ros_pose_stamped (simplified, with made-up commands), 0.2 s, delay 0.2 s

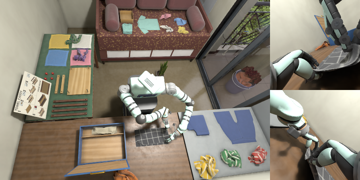R 428 187 84, 24 3 -97, 96 13 24, 0, tips 12 32 105, 17 41 105, 4 41 105. L 523 184 28, 6 -65 -76, -75 48 -46, 17, tips 13 -23 105, 18 -53 106, 3 -52 106. Base. Camera 720 -303 1580, -44 13 -89, 10 99 9
right_pose: {position: {x: 0.4280, y: 0.1868, z: 0.0837}, orientation: {x: 0.652, y: 0.748, z: 0.090, w: 0.080}}
right_gripper: {position: 0.0000}
right_thumb: {thumb_x: 0.0123, thumb_y: 0.0318, thumb_z: 0.1052}
right_index: {index_x: 0.0174, index_y: 0.0406, index_z: 0.1050}
right_middle: {middle_x: 0.0041, middle_y: 0.0405, middle_z: 0.1053}
left_pose: {position: {x: 0.5227, y: 0.1842, z: 0.0279}, orientation: {x: 0.395, y: -0.851, z: 0.325, w: 0.117}}
left_gripper: {position: 0.0169}
left_thumb: {thumb_x: 0.0131, thumb_y: -0.0231, thumb_z: 0.1047}
left_index: {index_x: 0.0177, index_y: -0.0531, index_z: 0.1056}
left_middle: {middle_x: 0.0031, middle_y: -0.0522, middle_z: 0.1057}
base: {forward: 0.0000, left: 0.0000, turn_left: 0.000}

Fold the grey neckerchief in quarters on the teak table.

right_pose: {position: {x: 0.4283, y: 0.1869, z: 0.0838}, orientation: {x: 0.652, y: 0.748, z: 0.090, w: 0.080}}
right_thumb: {thumb_x: 0.0144, thumb_y: 0.0520, thumb_z: 0.0973}
right_index: {index_x: 0.0162, index_y: 0.0297, index_z: 0.1003}
right_middle: {middle_x: 0.0042, middle_y: 0.0353, middle_z: 0.1026}
left_pose: {position: {x: 0.5182, y: 0.1867, z: 0.0247}, orientation: {x: 0.395, y: -0.851, z: 0.325, w: 0.117}}
left_gripper: {position: 0.0006}
left_thumb: {thumb_x: 0.0122, thumb_y: -0.0310, thumb_z: 0.1047}
left_index: {index_x: 0.0177, index_y: -0.0437, index_z: 0.1057}
left_middle: {middle_x: 0.0031, middle_y: -0.0425, middle_z: 0.1058}
base: {forward: 0.0001, left: -0.0002, turn_left: 0.000}
